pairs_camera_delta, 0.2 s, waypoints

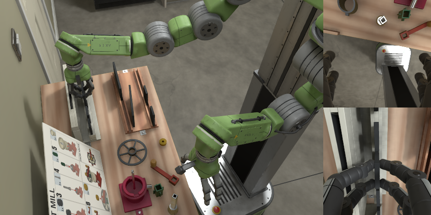R -313 -62 1305, -1 59 81, 96 -21 17, 2, tips 18 -9 146, 18 10 146, -18 9 147, -18 -9 147. L 117 213 997, -2 60 80, -43 -73 53, 126, tips 18 74 147, 18 -74 147, -18 -74 147, -18 74 147. Base. Camera 2009, 2 -60 -80

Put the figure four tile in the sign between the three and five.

R: position x=+0 y=+4 z=+7 rotation rx=+0.0 ry=-0.5 rz=+0.4 grip=-2 thumb thumb_x=+0 thumb_y=+13 thumb_z=-6 index index_x=+0 index_y=-19 index_z=-10 middle middle_x=+0 middle_y=-21 middle_z=-11 ring ring_x=+0 ring_y=+21 ring_z=-11 | L: position x=+1 y=+0 z=+0 rotation rx=+0.0 ry=+0.0 rz=+0.0 | base forward=+0 left=+0 turn_left=+0.0
